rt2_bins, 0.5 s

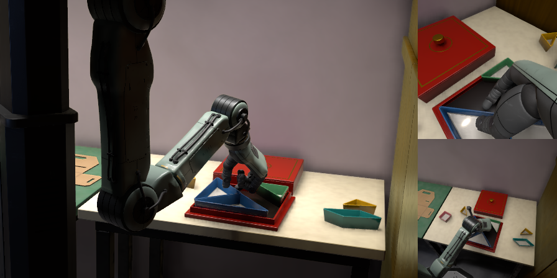R 471 194 53, -13 52 -85, 92 -26 -30, 5, tips 20 39 149, 21 74 150, 8 51 88, -13 48 81. Base. Camera -432 -1163 609, 50 83 -26, 86 -51 4

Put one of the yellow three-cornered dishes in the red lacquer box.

0 170 97 146 89 124 153 245 128 128 128 128 128 128 128 128 128 128 128 128 128 128 128
